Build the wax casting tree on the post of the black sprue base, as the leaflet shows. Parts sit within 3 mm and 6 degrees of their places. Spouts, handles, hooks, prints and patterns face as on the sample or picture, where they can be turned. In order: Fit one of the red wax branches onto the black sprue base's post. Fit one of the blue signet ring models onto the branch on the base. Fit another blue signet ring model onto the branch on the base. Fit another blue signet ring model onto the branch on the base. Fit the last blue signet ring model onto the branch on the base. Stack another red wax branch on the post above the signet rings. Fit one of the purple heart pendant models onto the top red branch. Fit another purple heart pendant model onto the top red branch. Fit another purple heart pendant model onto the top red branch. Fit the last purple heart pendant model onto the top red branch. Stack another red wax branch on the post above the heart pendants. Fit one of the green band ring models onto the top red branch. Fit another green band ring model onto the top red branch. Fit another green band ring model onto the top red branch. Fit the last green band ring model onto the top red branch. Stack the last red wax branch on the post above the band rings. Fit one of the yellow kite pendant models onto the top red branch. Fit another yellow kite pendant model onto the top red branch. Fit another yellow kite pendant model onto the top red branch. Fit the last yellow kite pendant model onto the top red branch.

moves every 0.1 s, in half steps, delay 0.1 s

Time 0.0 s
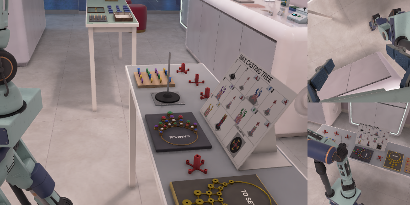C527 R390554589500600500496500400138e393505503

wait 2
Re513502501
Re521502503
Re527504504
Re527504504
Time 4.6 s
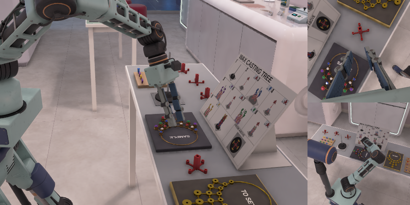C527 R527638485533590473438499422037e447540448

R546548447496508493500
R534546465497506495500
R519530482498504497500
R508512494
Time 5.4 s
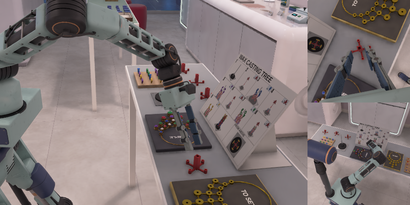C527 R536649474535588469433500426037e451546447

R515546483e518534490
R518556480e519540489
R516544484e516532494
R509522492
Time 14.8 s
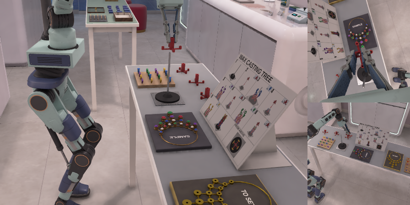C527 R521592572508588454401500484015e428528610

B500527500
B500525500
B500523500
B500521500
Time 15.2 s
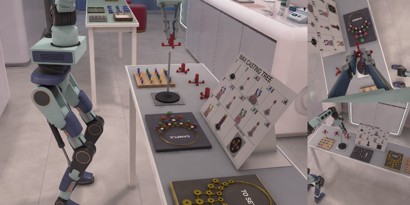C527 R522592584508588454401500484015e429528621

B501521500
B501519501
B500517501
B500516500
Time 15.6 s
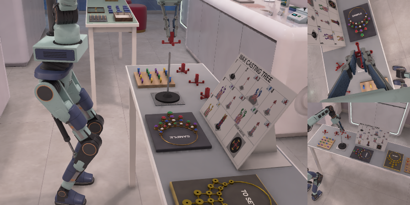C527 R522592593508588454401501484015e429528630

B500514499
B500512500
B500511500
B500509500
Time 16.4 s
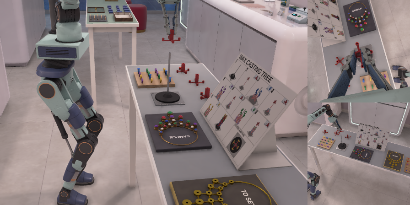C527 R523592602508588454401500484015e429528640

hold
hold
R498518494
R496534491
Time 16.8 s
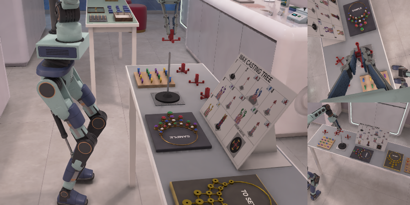C527 R523592603508588454401501484015e429529640

R497536488
R497528492
R498518497
hold
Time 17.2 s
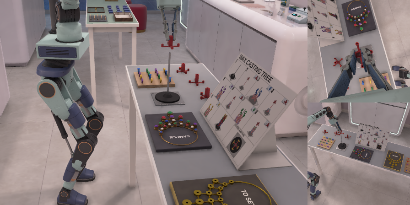C527 R522599601508588454401500484015e429530639

hold
hold
hold
R500526500
R498552501e503514486
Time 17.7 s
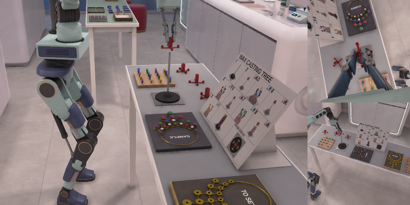C527 R522601601508588454401500484015e429530638

R500564500e505518482
R500560500e507518486
R500570500e510520486
R499584498e513524484
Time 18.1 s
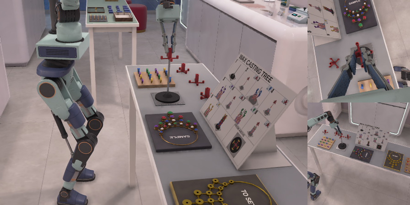C527 R522615601508588454401500484015e431534635

R500590500e517528482
R500590500e518532480
R497588499e519534482
R498590501e520536484
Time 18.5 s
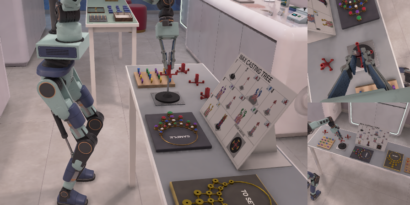C527 R522633601508588454401500484015e433539632

R500590500e523540484
R500586500e522538485
R500558500500500500500e515528490
R500526500
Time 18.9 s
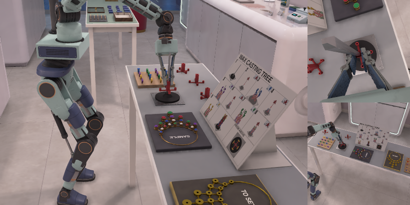C527 R522651601508588454401500484015e438547629

R500506500
hold
R500500500
hold
R500500500500500500514
hold
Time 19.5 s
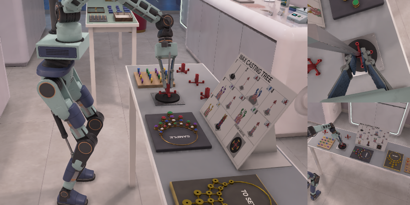C527 R522653601508588454401500484015e439549628

hold
hold
hold
hold
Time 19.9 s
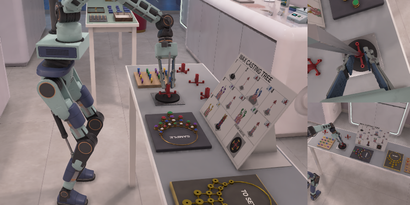C527 R522653601508588454401500484029e439549628

R497470514
R492446534
R481458561500500500497e485460520
R469490579501500502500e491470518
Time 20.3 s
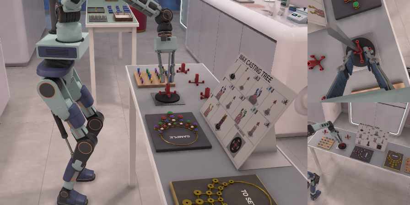C527 R521646606508588454401501484029e438545630

R463508588e495472521
R460510595504500502500e498474523
R459510597e501476523
R459510597e504478524
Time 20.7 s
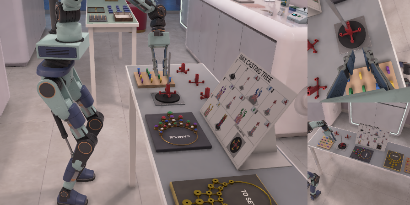C527 R512647628508589455401500483026e436537636

R458512596503500501500e508482526
R461516592504500502500e513488523
R464522582e519496521
R471528568e523504516
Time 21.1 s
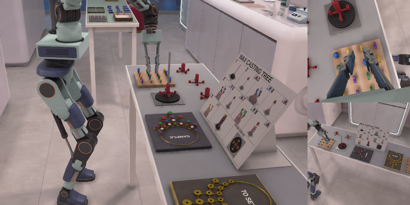C527 R504650646508590456401500483026e438534640

R484532533
R496532501503500501500
R502526489
R503516491
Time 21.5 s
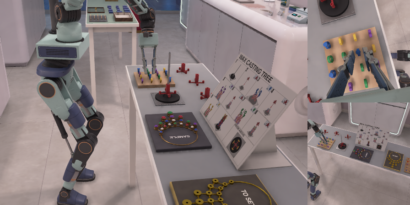C527 R501657651508590457401500483026e442537641

R502508496
hold
hold
R500498500500500500485
hold
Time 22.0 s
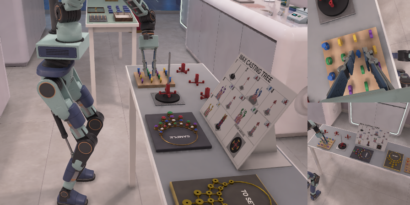C527 R501658650508590457401500483026e443537641

R500500500
hold
R500496500
R500476500
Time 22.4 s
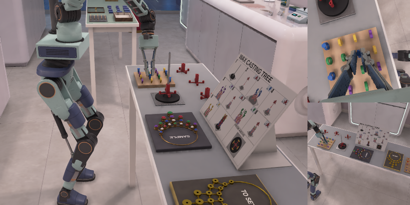C527 R501658650507590457401500483013e442537641

R499454498501498502500e473476503
R500450486504486507500e461476492
R503458472507474510500e454482482
R506470459508468512500e453492474
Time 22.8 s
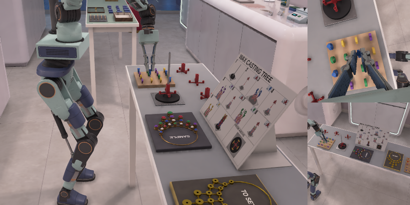C527 R501650649508591459402498479013e437533641

R508476454509466513500e457500469
R507482449511466512500e459508465
R509488448509466510500e463514462
R509490446510466508500e464520461
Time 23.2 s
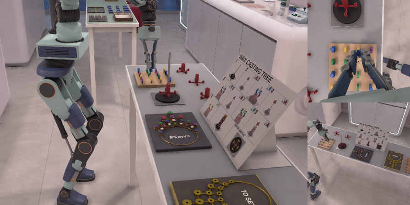C527 R503644638509594468412492452013e426533632

R509494446509466506500e464522461
R511496444508464504500e467528462
R511500444509464503500
R511500444508464502500
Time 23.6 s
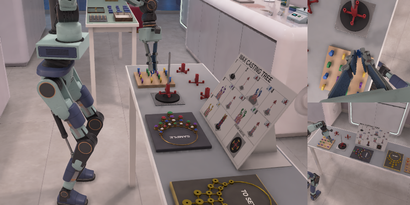C527 R505643626511597478428493431013e418540624

R510502443506464498500
R511502442507464496500
R511502442506464494500e465544463
R510500443504464492500e465546463
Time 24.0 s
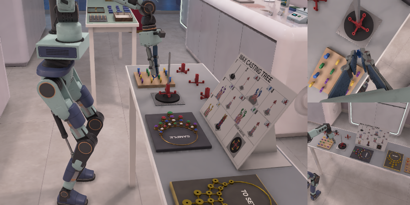C527 R507643614517598487449498414013e411548616

R511500444503464491500e467542469
R514500445499464488500e472542473
R516500448498464487500e475548474
R519502449498466487500
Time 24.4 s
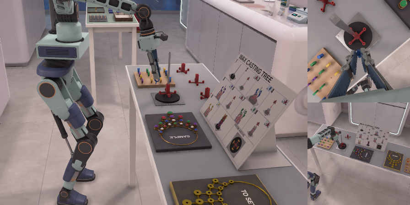C527 R509643603525597494470502405013e407555611

R522504454497466488500
R528508459495466486500
R536510468494466484500
R541516482493468486500
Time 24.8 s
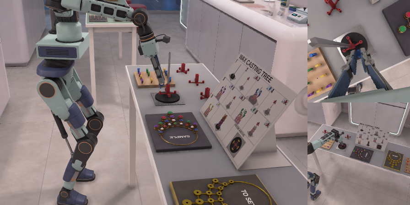C527 R514644593535594500496502400013e404565607

R540520495493470486500
R526516499494482492500
R507508500498494497500
R501502502
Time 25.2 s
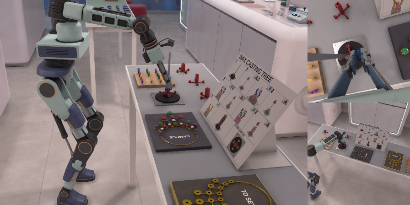C527 R522647590543590505516497401013e407573605

hold
hold
R500504500
R500506500
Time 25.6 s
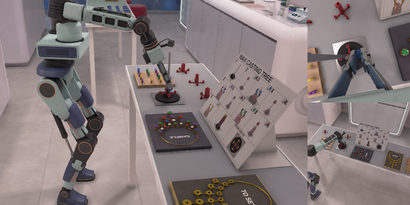C527 R522648591543590505517497401013e406573605

R500508500
R500508500e499508498
R498510501e498512497
R500512500
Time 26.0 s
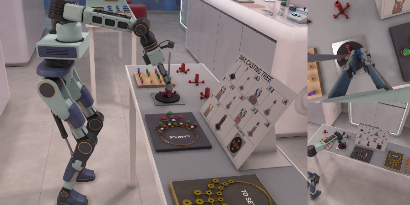C527 R522650591543590505517497401013e406574605

R500508500
hold
hold
hold
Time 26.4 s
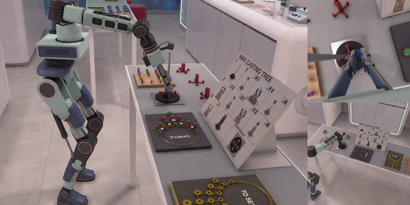C527 R522651591543590505517497401013e406576604

R500500500500500500505
hold
hold
hold
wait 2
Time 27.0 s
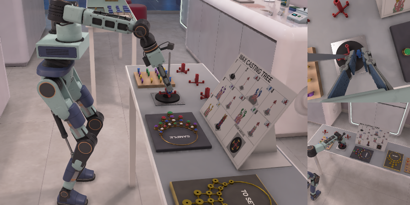C527 R522651591543590504517497401018e406576604

hold
hold
hold
R497492499
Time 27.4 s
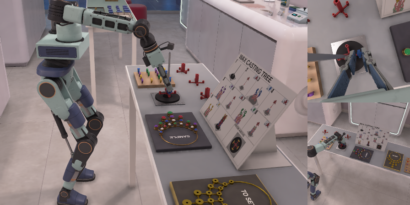C527 R522651591543590505517497401018e406576604

R492482498
R484470498
R478462500500502500500
R470470513502514506500
